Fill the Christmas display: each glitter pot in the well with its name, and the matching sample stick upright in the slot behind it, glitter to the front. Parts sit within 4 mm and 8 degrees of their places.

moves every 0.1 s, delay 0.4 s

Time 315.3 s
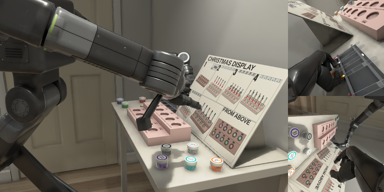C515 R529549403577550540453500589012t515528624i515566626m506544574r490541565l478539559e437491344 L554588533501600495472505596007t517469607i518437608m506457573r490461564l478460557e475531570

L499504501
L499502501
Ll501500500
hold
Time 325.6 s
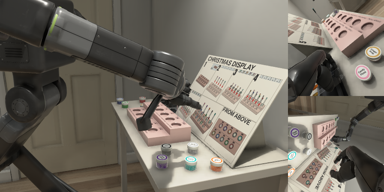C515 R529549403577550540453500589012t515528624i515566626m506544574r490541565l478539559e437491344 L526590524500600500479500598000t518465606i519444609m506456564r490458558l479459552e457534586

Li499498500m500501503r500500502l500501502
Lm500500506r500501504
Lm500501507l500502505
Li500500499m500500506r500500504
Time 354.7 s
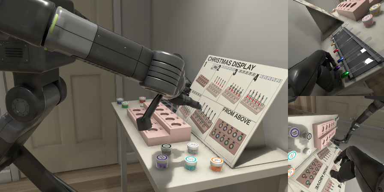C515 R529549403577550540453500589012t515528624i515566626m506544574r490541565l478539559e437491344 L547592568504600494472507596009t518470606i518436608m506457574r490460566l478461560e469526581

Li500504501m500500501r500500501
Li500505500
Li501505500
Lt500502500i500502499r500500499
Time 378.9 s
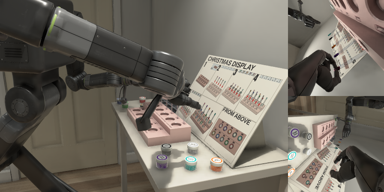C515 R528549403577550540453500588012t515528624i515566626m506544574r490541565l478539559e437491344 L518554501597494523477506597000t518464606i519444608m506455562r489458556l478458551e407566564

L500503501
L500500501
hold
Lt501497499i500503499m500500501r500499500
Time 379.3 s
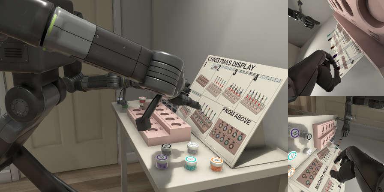C515 R528549403577550540453500588012t515528624i515566626m506544574r490541565l478539559e437491344 L518556501597493523477507597000t518464606i519444608m506455562r489458556l478458551e404567561

Lm500501503r500500502l501501501
hold
Lm500501503r500501503l501501502
Rt500499500
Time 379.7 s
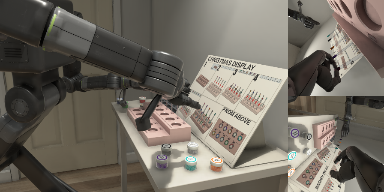C515 R528549403577550540453500588012t515528624i515566626m506544574r490541565l478539559e437491344 L518556501597494523477507597000t518464606i519445608m506455562r489458556l478458551e404567561

R501497501500501500500t500494500i500506500 L501499500
R503495500500502501500t500489500i500511500 L501499499m500500501l500500501
R507497498499504502500i500510500 L501499498t500498499i500502499
R512504496499507503500 Lt500501500i500499500m500500499l500500499
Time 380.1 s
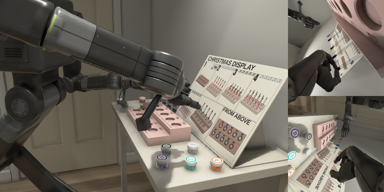C515 R528549403577550540453500588012t515528624i515566626m506544574r490541565l478539559e437491344 L518556501597494523477507597000t518464606i519444608m506456566r490458559l479460553e404567561

R517517495498509504500 Lm500500499l500500499
R521531493498511505500 Lt500502500i500498500
R522540493498512506500 Lt500503501i499497500
R522543493498512506500 Lt500504500i499496500
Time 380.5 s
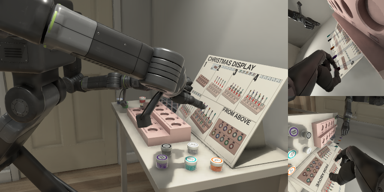C515 R531549402578552536459499591027t515518624i515576626m506544575r490541565l478539559e438490345 L518556501597493524477507597000t518464606i519444608m506456566r490458559l478460554e405567561

R519544494498512505500 L498499500t500507501i499492499m500500504r500500502l501501502
R515543496498512505500 L494499500t500505501m500500506l501502503
R510536498499510504500 L489496498t500503500m500500506l501502503
R505526499499508503500 L485493498i500498500m500500505r500500502l501501503
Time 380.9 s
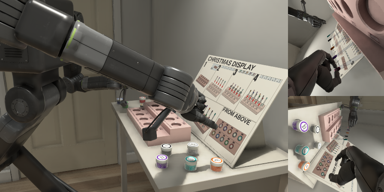C515 R540564398578559522474499596028t515517624i515577626m506544575r490541565l478539559e446496349 L518556501597493523477507597004t518467607i518441608m507456566r490458559l478460553e405567561

R502514500 L490488500500499501500r500500502
L499483505499498503500r500500502
R501500501 L511482513498497506500r500500502l500500501
L520486523497495510500l500500501
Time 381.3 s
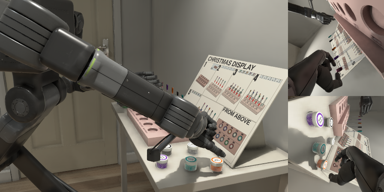C515 R545580396576564510488500599028t515517624i515577626m506544575r490541565l478539559e451504354 L514555500597494523477507597012t518472607i517434607m507457572r490459562l479462556e402567561

L525492534496493513500r500500502
L526498542495492515500r500501501l500499501
L523503547495492516500r500501501
L519506551495491517500r500501501l500499501
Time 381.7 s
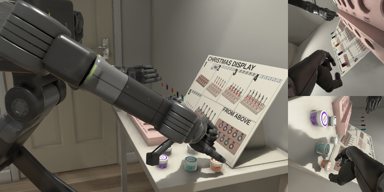C515 R545581396576564509489500599028t515517624i515577626m506544575r490541565l478539559e451505354 L517549505596502528472507596012t518472607i518434607m507457574r490459564l479462558e413563571

L514509552494491517500
R499499500 L511511552494491517500
L508513548495492516500
L506516543496492515500
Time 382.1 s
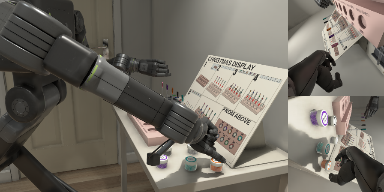C515 R545581396576565509489500599028t515517624i515577626m506544575r490541565l478539559e451505354 L526550521591522536462506592012t518472607i518434607m507457574r490459566l479461559e422556581

L504515531497494511500
L502512520497496507500
L500507510498498504500
hold
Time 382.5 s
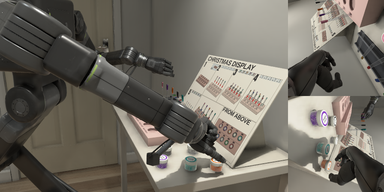C515 R545581396576565509489500599028t515517624i515577626m506544575r490541565l478539559e451505354 L530557544576547545448502586012t518472607i518434607m507457574r490460566l478461559e425539596

hold
hold
hold
hold
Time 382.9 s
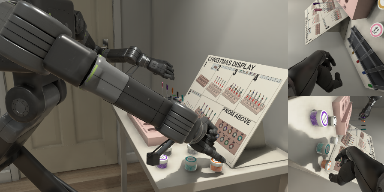C515 R545581396576565509489500599028t515517624i515577626m506544575r490541565l478539559e451505354 L530561550571554546445501584012t518472607i518434607m507457574r490460566l478461559e425535598

R500499500 L499499499
hold
R500499501
L500499499
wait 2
R499503499
R498508498500501500500
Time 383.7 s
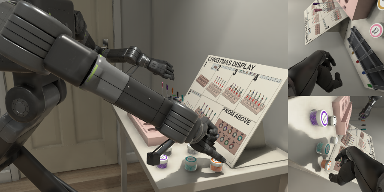C515 R545581396576565509489500599028t515517624i515577626m506544575r490541565l478539559e451505354 L530561549571554546445500584012t518472607i518434607m507457574r490460566l478461559e425535598

R498511498
R499510499t500501500i500499500
R500508500t500505499i500495499m500500499
R500506500t500501500i500498500
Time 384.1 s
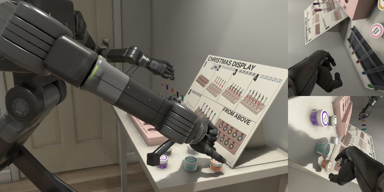C515 R545582396576565508489500599028t515517624i515577626m506544575r490541565l478539559e451506354 L530561549571554546445500584012t518472607i518434607m507457574r490460566l478461559e425535598

Rt500505500i500496500
Rt500499500i499501500
Rt500499500m500500501
Rt500503500i500495500
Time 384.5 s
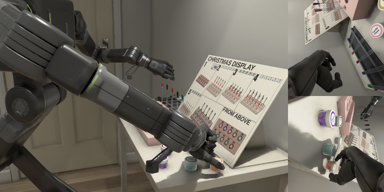C515 R545587396576565508490500599024t515520624i515574625m506544574r490541565l478539559e451509355 L530561549571554546445500584012t518472607i518434607m507457574r490460566l478461559e425535598

Ri500496500
Ri500495500
Rt500504500i500495500
hold
Rt500502500i500497500
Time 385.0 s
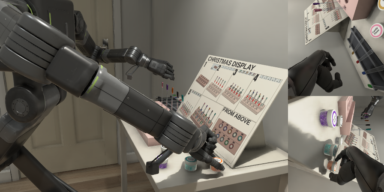C515 R545587396576565508490500599024t515520624i515574625m506544574r490541565l478539559e451509355 L530561549571554546445500584012t518472607i518434607m507457574r490460566l478461559e425535598

Rt501507498i501493498m500500498r500500499l501500499
Rt501512497i501488497m500500497r500500497l501500497
R499497500
R499493500t501513497i502488497m500500497r500500497
R498486502i502488497m500500497r500500497l501500498e498488496
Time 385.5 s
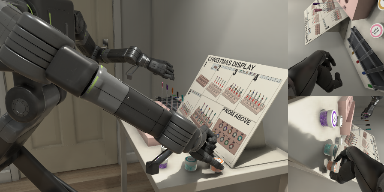C515 R545587396576565508490500599018t515524624i515569626m506544574r490541565l479539559e451509355 L530561549571554546445500584012t518472607i518434607m507457574r490460566l478461559e425535598

R495479505m500500497l501501498e498482494
R489475514m500500497r499500497l500501498
R482475524m500500497r499500497l500500498
R476477534m500500497l500500498
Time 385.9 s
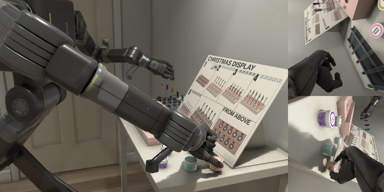C515 R544584396576565508490500599017t515525624i516568625m506544570r491540562l479539556e451507354 L530561549571554546445500584012t518472607i518434607m507457574r490460566l478461559e425535598

R472479542m500500497r500501498l500501498
R471483547
R470485549m500501497r500501498l500501499
R472487550500499500500
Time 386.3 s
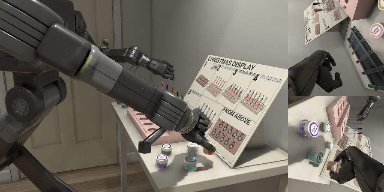C515 R539576403576565508490500599017t515525624i516568625m506544567r490540559l479540554e449501352 L530561549571554546445500584012t518472607i518434607m507457574r490460566l478461559e425535598

R474489550
R477490553r500502499l500501499
R480491555
R484494555
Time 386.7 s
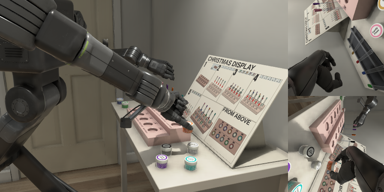C515 R526569425576564508490500599017t515525624i516568625m506545563r490541557l478541552e448494351 L530561549571554546445500584012t518472607i518434607m507457574r490460566l478461559e425535598

R487496556
R492498554
R495503550
R499509539
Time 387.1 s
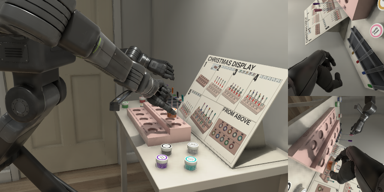C515 R517565447576565508489501599017t515525624i516568625m506545563r490543556l478542551e457494358 L530561549571554546445500584012t518472607i518434607m507457574r490460566l478461559e425535598

R500514526
R500516514
R500513504
R500508500 L499499499
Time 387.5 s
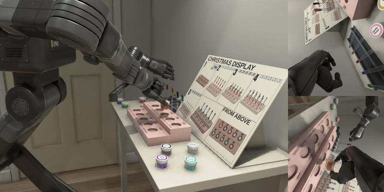C515 R515566466576565508489501599017t515525624i516568625m506545563r490543556l478542551e466497369 L530561550571554546445500584012t518472607i518434607m507457574r490460566l478461559e425535598

hold
hold
hold
R500500499
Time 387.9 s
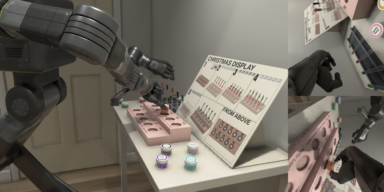C515 R515572472576565508489500599017t515525624i516568625m506545563r490543556l478542551e470505375 L530561549571554546445500584012t518472607i518434607m507457574r490460566l478461559e425535598

R500502499
R500503499
R500504499
R500504499
R500505499
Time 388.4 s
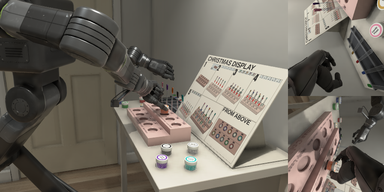C515 R516573472576565508489500599017t515525624i516568625m506545563r490543556l478542551e470506375 L530561550571554546445500584012t518472607i518434607m507457574r490460566l478461559e425535598

R499505500
R499504500
R499503499
R500501499
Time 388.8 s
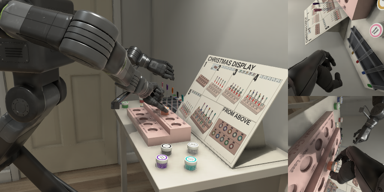C515 R516575472576565508489500599017t515525624i516568625m506545563r490543556l478542551e469508375 L530561550571554546445500584012t518472607i518434607m507457574r490460566l478461559e425535598

R500499499
hold
hold
hold
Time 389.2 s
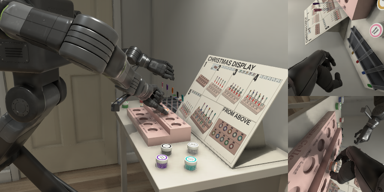C515 R516576472576564508489500599017t515525624i516568625m506545563r490543556l478542551e469509375 L530561550571554546445500584012t518472607i518434607m507457574r490460566l478461559e425535598

hold
hold
Rt502512497
Rt501506499i500494499
Rt500499500i500501500
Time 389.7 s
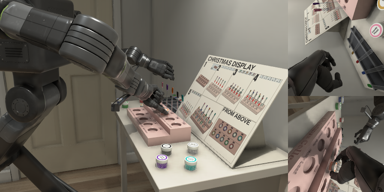C515 R516576472576565508489500599017t515525624i516568625m506545563r490543556l478542551e469509375 L530561550571554546445500584012t518472607i518434607m507457574r490460566l478461559e425535598

hold
Rt500498500i501502500
Rt500498500i500502500
Rt500497500i500503500
Rm500500501
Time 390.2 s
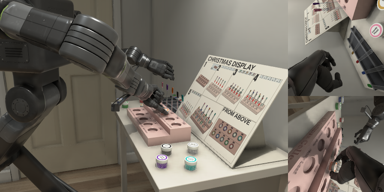C515 R516576472576565508489500599019t515523624i515570625m506545563r490543556l478542551e469509375 L530561550571554546445500584012t518472607i518434607m507457574r490460566l478461559e425535598

Ri500502500m500499505r500499502l500499501
Rt500499500m500498507r500498506l501498505
Rm500498508r500498505l500498504
R498497499m500500506r500497505l501498506
R497492498t500499500i500501500m500501504r500498503
R494486496t500497500i500503500m500501503r500499503l501499504
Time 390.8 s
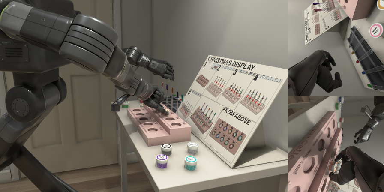C515 R516576472576565508489500599024t515520624i515574625m506544567r490542558l478541552e469509375 L530561550571554546445500584012t518472607i518434607m507457574r490460566l478461559e425535598

R492480492500501500500
R491480483500502500500r500500502
R491483473500502500500r500501502
R493489461500503500500
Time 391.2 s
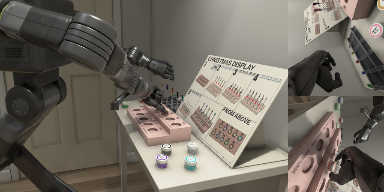C515 R515574472576565508489500599025t515519624i515575625m506544573r490539563l479539558e469507374 L530561550571554546445500584012t518472607i518434607m507457574r490460566l478461559e425535598

R494494453501503500500
R495499448501503500500
R496503444500504500500
R497505445500504500500
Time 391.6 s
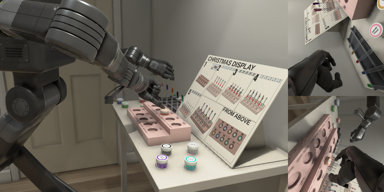C515 R511567461576564506492500600028t515517624i515577625m506544574r490540566l479539559e463501365 L530561550571554546445501584012t518472607i518434607m507457574r490460566l478461559e425535598

R497506445500503500500
R497507446500503500500
R498508445500504500500
R497510446500504500500
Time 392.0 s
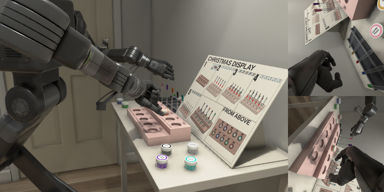C515 R510568439577564502497500600028t515517624i515577625m506544574r490540566l479539559e446500350 L530561549571554546445501584012t518472607i518434607m507457574r490460566l478461559e425535598

R498512449500504500500
R498516456499503500500
R499520464499503500500
R499519477
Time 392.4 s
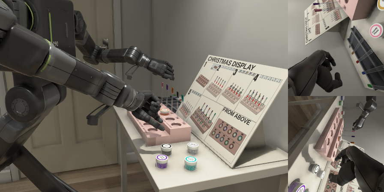C515 R508571416577564499502499600028t515517624i515577625m506544574r490540566l479539559e429500341 L530561549571554546445501584012t518472607i518434607m507457574r490460566l478461559e425535598

R499516488
R500509495500501500500
hold
R501500500
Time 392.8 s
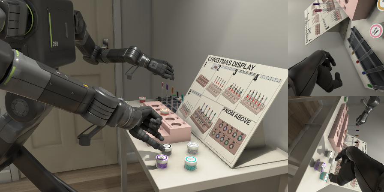C515 R508579401577564496506500600028t515517624i515577625m506544574r490540566l479539559e420504339 L530561549571554546445500584012t518472607i518434607m507457574r490460566l478461559e425535598

hold
hold
hold
R500500500
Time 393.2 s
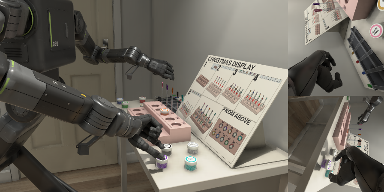C515 R508581400577564495507500600028t515517624i515577625m506544574r490540566l479539559e419506339 L530561549571554546445500584012t518472607i518434607m507457574r490460566l478461559e425535598

R500504501
R500508501
R501511501
R501511500t500502500i499498500
R500509500t500504500i500496500m500500499
R500505500t500501500i500498500m500499500
Rt500504500i500496500m500500499
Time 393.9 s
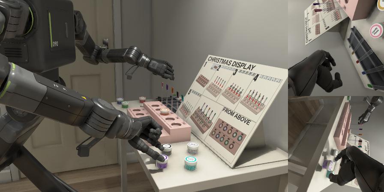C515 R508583400576564495507500600028t515517624i515577625m506544574r490540566l479539559e419508339 L530561549571554546445500584012t518472607i518434607m507457574r490460566l478461559e425535598

Rt500499500i500501500m500500501
hold
Rt500503500i500495500
Ri500495500
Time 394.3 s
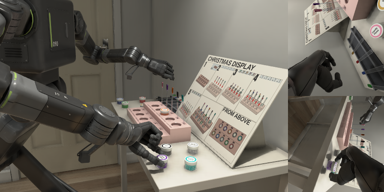C515 R508587400576564495507500600024t515519624i515574625m506543574r490540566l479539559e419511340 L530561549571554546445500584012t518472607i518434607m507457574r490460566l478461559e425535598

Ri500495500
Rt500504500i500495500
Rt500500501
Rt500503500i500495499m500500499
